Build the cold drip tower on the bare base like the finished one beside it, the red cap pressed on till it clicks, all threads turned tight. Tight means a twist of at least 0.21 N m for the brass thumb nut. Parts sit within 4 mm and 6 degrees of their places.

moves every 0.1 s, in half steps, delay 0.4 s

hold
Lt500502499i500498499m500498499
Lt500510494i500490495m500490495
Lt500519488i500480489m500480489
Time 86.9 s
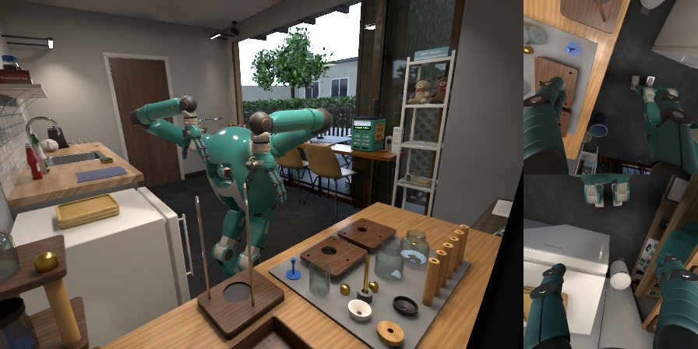C516 R423559533500600500582500443126t500425646i512574647m488574647e354514562 L499576453500600500418500557126t500575645i512426647m488426647e555522501

Lt500523483i500476484m500476484
Lt500518485i500481486m500481486
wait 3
R497500503 L497500501500498500500t500499500i500501500m500501500
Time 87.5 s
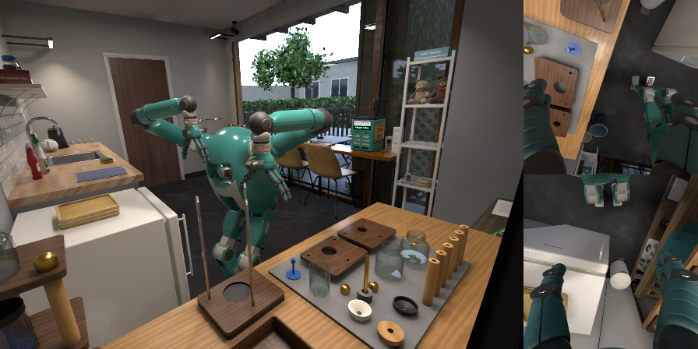C516 R423559533500600499582500443126t500425646i512574647m488574647e354514562 L499576453500600500418500557126t500595632i512406635m488406635e555522501

R484500515 L488502508500492500500t500491508i500510506m500510506
R466502531 L475506515500486500500t500488510i500513508m500513508
R445502547 L459510523500476500500t500488510i500513508m500513508
R432502561 L446512530500468500500t500489509i500511508m500511508
R427504568 L443514533500464500500t500490508i500511508m500511508
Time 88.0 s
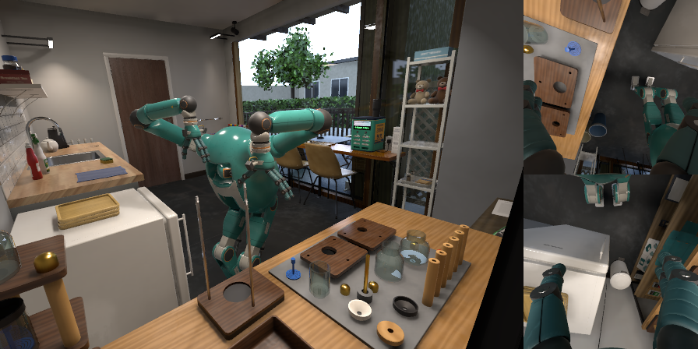C516 R422559534500600500582500443126t500425646i512574647m488574647e354514563 L498576453500600500417500556126t500601626i512402631m488402631e555522500

R426504569e442514592 L443514533502464501500t500489507i500511507m500511507
R424502568e448514602 L441512532500464500500t500487506i500514505m500514505e457554449
R424502568e455518607 L440512534500464500500t500488504i500514503m500514503e457522465
R423504570e462524615 L439512536500462500500i500511501m500511501e455510468
R426504569e472526622 L440514534500462500500i500511500m500511500e452508471
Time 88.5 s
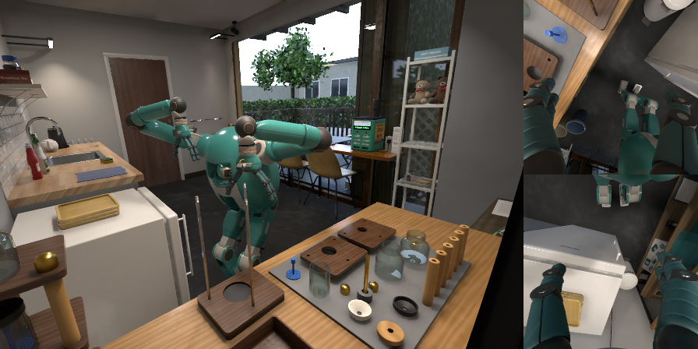C516 R405559549500600499582499443126t500425646i512574647m488574647e340518578 L485579460500600500405500532126t500584641i512419643m488419643e553538489

R427502568e487522628 L440514534502464501500t500497500i500511500m500511500e450508470
R424502568 L440512534502464501500t500492500i500511500m500511500e452506471
R424502568 L441512532500462500500t500490500i500511500m500511500e446504473
R426502569 L440514534500462500500t500489500i500511500m500511500e443498476
R427502568501500503500 L440514534500464500500t500491500i500511500m500511500e442500478
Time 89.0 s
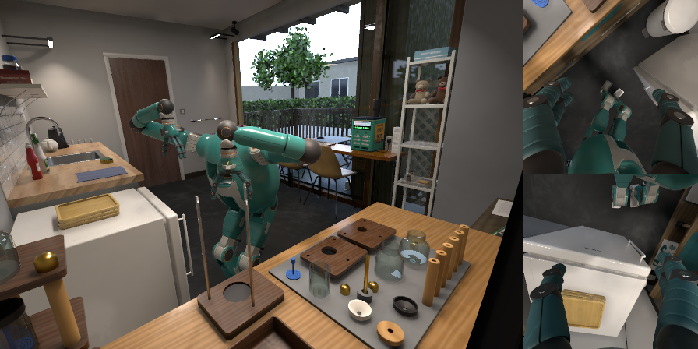C516 R384560568500600499582499443126t500425646i512574647m488574647e328524609 L468583469500600500400500498114t500570646i512439647m488439647e541546478

R424502568 L441512532501464503500t500491500i500511500m500511500e441510479
R424502568 L446512530501466503500t500491500i500511500m500511500e441506484
R427502568 L452510528500470500500t500491500i500512500m500512500e450492488
R430502565 L464508521500478500500t500490500i500512500m500512500e461490493
R436500556 L479504512500486500500t500490499i500512499m500512499
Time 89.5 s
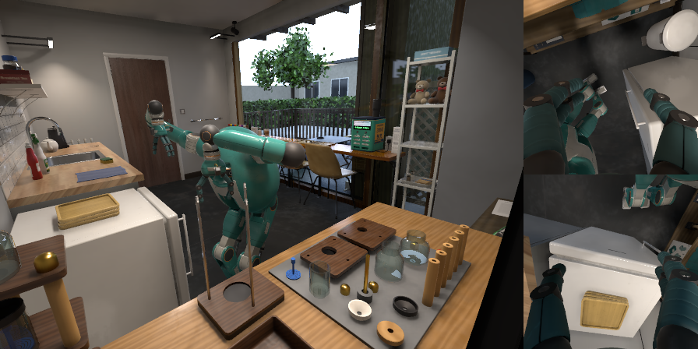C516 R363561586500600499582499443126t500425646i512574647m488574647e335528649 L452586479501600500407500464084t500556646i512455647m488455647e525547471

R454500543502500501500 L491504505t500490499i500512499m500512499
R470500528 Lt500489500i500506500m500506500
R485500513 Lt500488500i500505500m500505500
Lt500488500
Lt500491500i500501500m500501500
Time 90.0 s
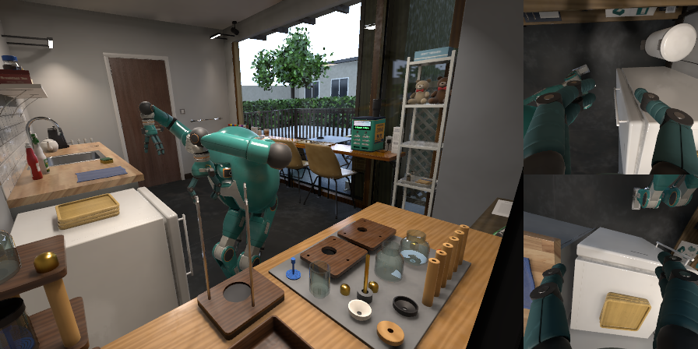C516 R344561603500600499582499443126t500425646i512574647m488574647e352530672 L442589484500600500416500445052t500542646i512472647m488472647e513547467

Lt500495499i500506499m500506499
Lt500497500i500501500m500501500
L500498500t500494499i500504499m500504499
R500490500e511478505 L500488500499498502500t500498500i500498500m500498500e499498502
R502472501497500501500e524446509 L500468500t500496499i500502499m500502499e498488504
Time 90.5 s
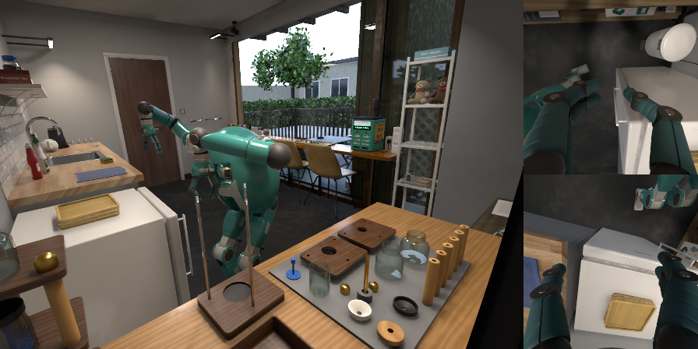C516 R341561606500600500582500443126t500425646i512574647m488574647e355531675 L442589484500600500416500445030t500526646i512478647m488478647e512547467

R502454501e529426513 L502452501497500501500t500500501i500498501m500498501e498472508
R501444503499500502500e524422509 L501444503e499462511
R501448503499500502500e516432508 L499448502499500502500e501460512
R502458501e509444509 L500456500i500499500m500499500e502462514
R500466500e503448508 L500464500e504464515
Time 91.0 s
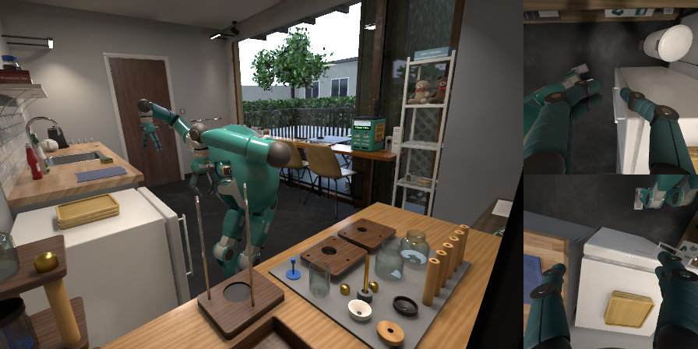C516 R341557606499600498582500443126t500425646i512574647m488574647e357525676 L442583484499600499417499444023t500521645i512481646m488481646e512546468

R500464500e501448507 L500464500e503460517
R500464500e499450506 L500466500e504462520
R498470499e492454503 L500474500501500498500e503468521
R495484496503500499500e485462500 Le503474526
R494500493503500497500e485476493 L499508497503500497500
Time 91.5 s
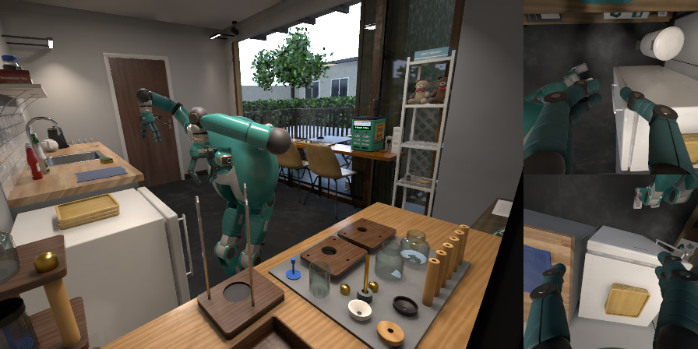C516 R341544607498600498582500443126t500425646i512574647m488574647e361507678 L442570485498600498417497445025t500522646i512479647m488479647e513535471

R498506495
hold
L500492500
hold
hold
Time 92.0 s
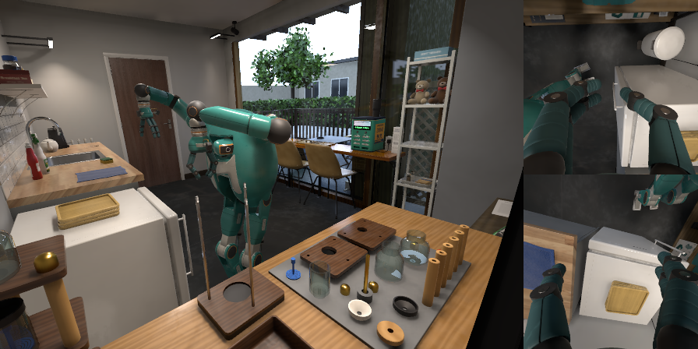C516 R341539606500600500582500443126t500425646i512574647m488574647e359496678 L442566484500600500417500445026t500522646i512479647m488479647e514527477

hold
hold
hold
hold
hold
hold
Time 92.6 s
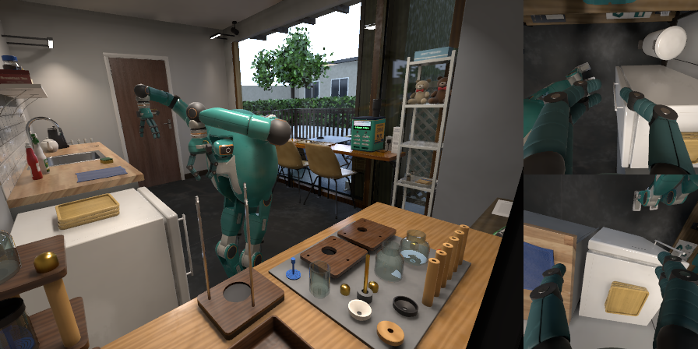C516 R341539606500600499582500443126t500425646i512574647m488574647e359496677 L442566484500600500417500445026t500522646i512479647m488479647e513527477

Le505474503
Le511450505
Le512440508
Le508440510
L498498499e508444512
Le505448513
L500500500e503450512
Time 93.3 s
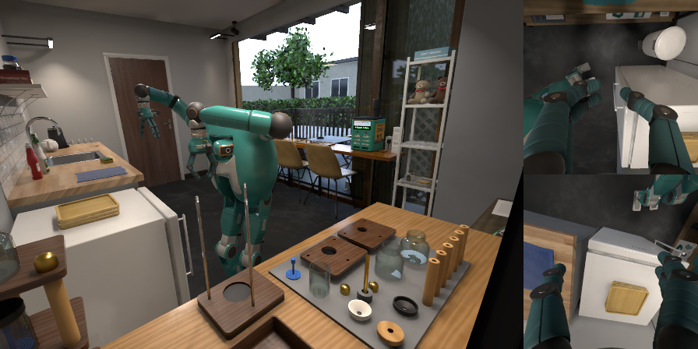C516 R341539606500600499582500443126t500425646i512574647m488574647e359496677 L442566484500600500417500445026t500522646i512479647m488479647e515522477

Le500450513
Le500450515
Le498450519
Le495452520
Le491454520
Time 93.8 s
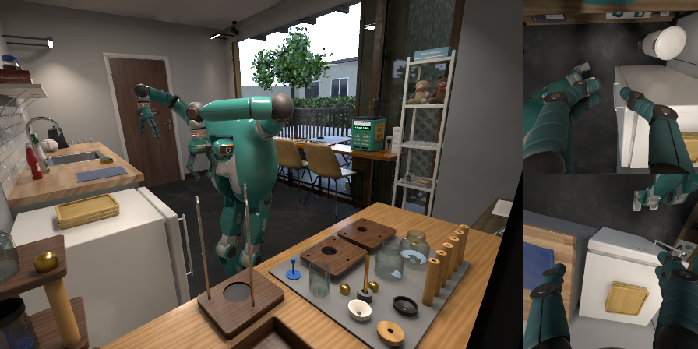C516 R341539606500600500582500443126t500425646i512574647m488574647e359496677 L442567484500600500417500444026t500522646i512479647m488479647e516507480

Le493454521
Le487454523
L499498502e486454525
Le486454526
Le482460525
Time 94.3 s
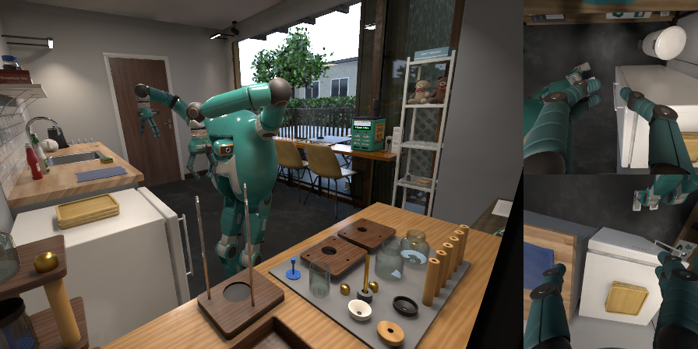C516 R341539606500600499582500443126t500425646i512574647m488574647e359496678 L442567484500600500417500444026t500522646i512479647m488479647e515494485

hold
R500500500
Le501496503
hold
hold
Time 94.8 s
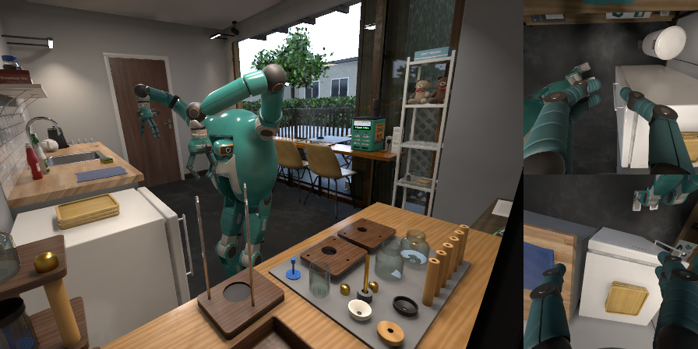C516 R341539606500600499582500443126t500425646i512574647m488574647e359496677 L442566484500600500417500444026t500522646i512479647m488479647e511481492

L513500515500508500500
L530500531500516500500
L542498543500522500500
L546498548500524500500
L537500539500520500500e535494510
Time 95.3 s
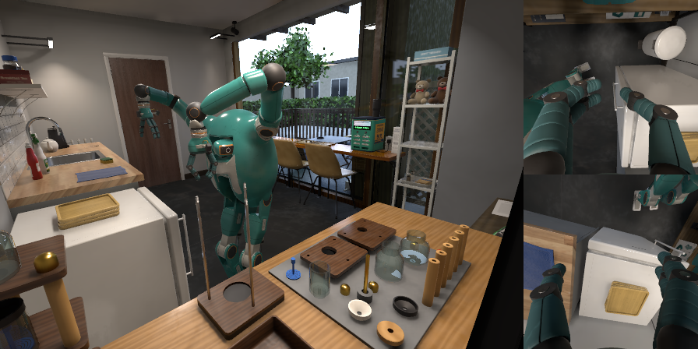C516 R341539606500600499582500443126t500425646i512574647m488574647e359496678 L442566485500600500416500445026t500522646i512479647m488479647e511480493

L525500527500512500500
L513500515500506500500
hold
hold
hold
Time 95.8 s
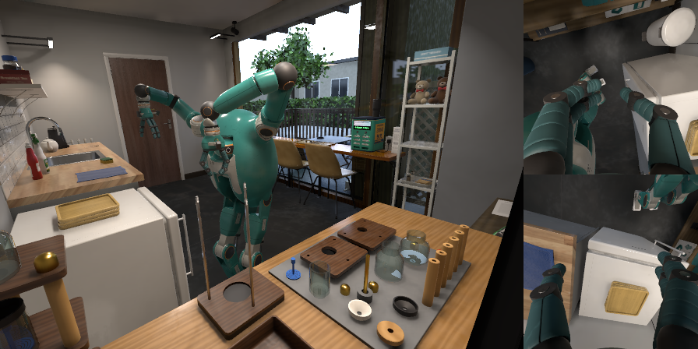C516 R341539606500600499582500443126t500425646i512574647m488574647e359496678 L452566496499600500408499462026t500522646i512479647m488479647e521480495

B501501502
B506505508
B512511517
B519518526
B524523533
B529528540
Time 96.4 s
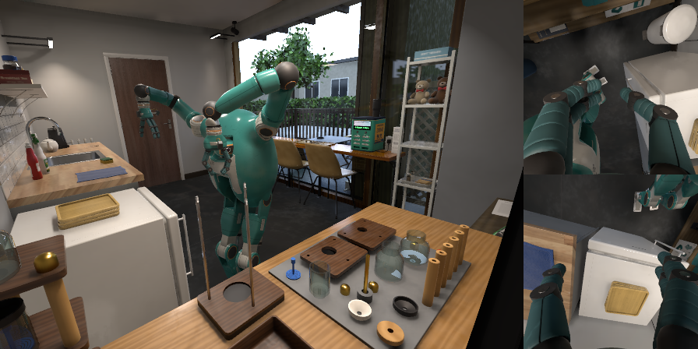C516 R341539605500600499582500443126t500425646i512574647m488574647e359496677 L454566497500600500407500463026t500522646i512479647m488479647e523480495

B532532545
B535534549
B536536551
B537537552
B536536551
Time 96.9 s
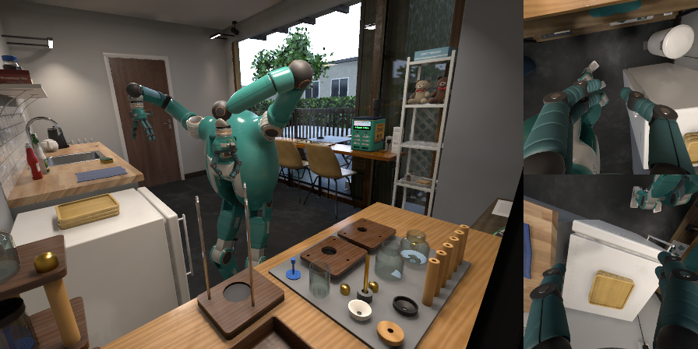C516 R343539578500600499588500452126t500425646i512574647m488574647e354496651 L467566482500600500412500453026t500522646i512479647m488479647e536480487

B535535550
B532532546
L499500502 B529528542
B524524535
B519519527
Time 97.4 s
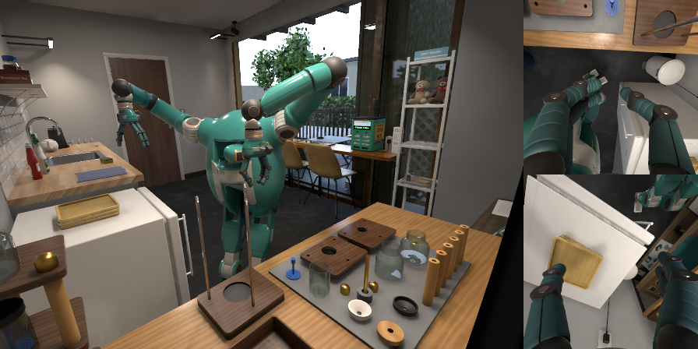C516 R356539527500600499595500470126t500425646i512574647m488574647e351496601 L496566457499600500422500437026t500522646i512479647m488479647e563480476

B514513519
B508507511
hold
hold
hold
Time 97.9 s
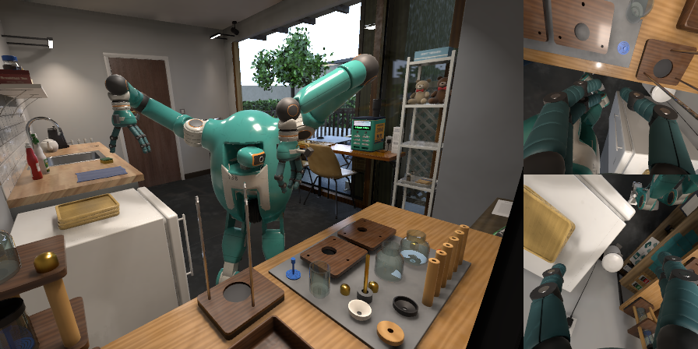C516 R372539491500600500599500485126t500425646i512574647m488574647e356496564 L521566443499600500433500426026t500522646i512479647m488479647e584480472

hold
hold
hold
hold
hold
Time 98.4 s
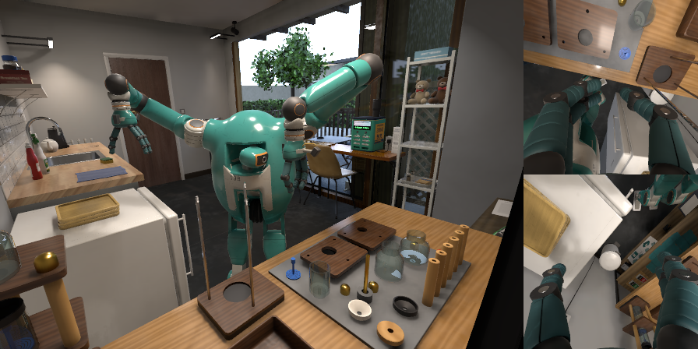C516 R374539488500600499599500487126t500425646i512574647m488574647e357496560 L523566442500600500434500425026t500522646i512479647m488479647e586480472

L499520493500504500500
L498542481500506500500
L496564471500510500500
L494578464500512500500
L493586462500514500500e467536452
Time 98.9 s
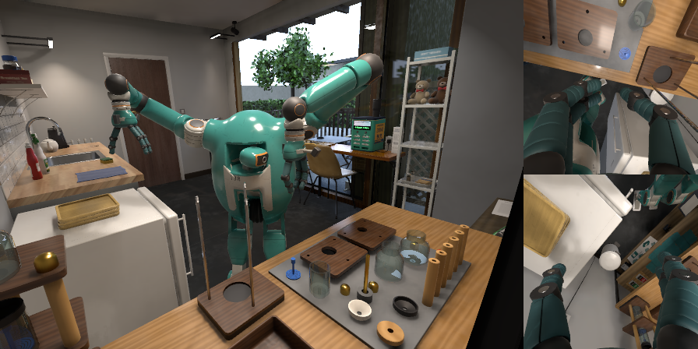C516 R374539487500600499599500487126t500425646i512574647m488574647e357496560 L524566442500600500434500425026t500522646i512479647m488479647e586480471

L493588462500514500500e465538453
L494582464498514499500e467542456
L495572467498512499500e473540463
L496554476499508502500e481534474
L498534486499506502500e487520485
